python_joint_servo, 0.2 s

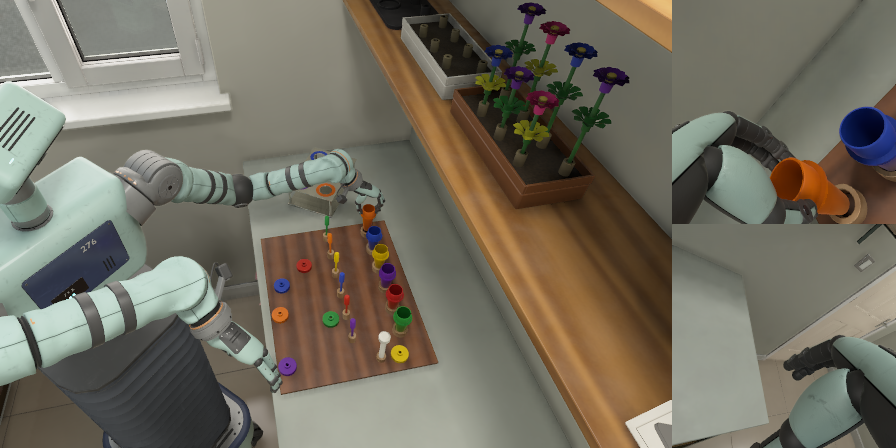R joints 126 34 -99 95 -115 80 -113, 481 38 364, 0 0 -100, 100 0 0, 81, tips 13 -10 103, 18 89 104, 3 90 105. L joints 0 44 39 88 56 -91 39, 343 679 114, 0 1 -100, -72 -69 0, 32, tips 13 -17 104, 18 -61 105, 4 -61 105. Torso joints 339. Base. Camera 782 -175 1096, -37 57 -74, 83 55 1
right.servo_j([2.201, 0.601, -1.726, 1.661, -2.009, 1.388, -1.981])
right.gripper.move(0.081)
right.move_thumb(0.013, -0.010, 0.103)
right.move_index(0.018, 0.089, 0.104)
right.move_middle(0.003, 0.090, 0.105)
left.servo_j([0.006, 0.763, 0.683, 1.537, 0.976, -1.582, 0.679])
left.gripper.move(0.032)
left.move_thumb(0.013, -0.017, 0.104)
left.move_index(0.018, -0.061, 0.105)
left.move_middle(0.004, -0.061, 0.105)
torso.move(0.339)
base.move(0.000, 0.000, 0.000)

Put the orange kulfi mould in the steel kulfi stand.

right.servo_j([2.202, 0.602, -1.726, 1.663, -2.010, 1.388, -1.979])
left.servo_j([-0.026, 0.794, 0.746, 1.612, 1.057, -1.705, 0.760])
left.gripper.move(0.017)
left.move_thumb(0.014, -0.028, 0.102)
left.move_index(0.018, -0.052, 0.103)
left.move_middle(0.004, -0.058, 0.104)
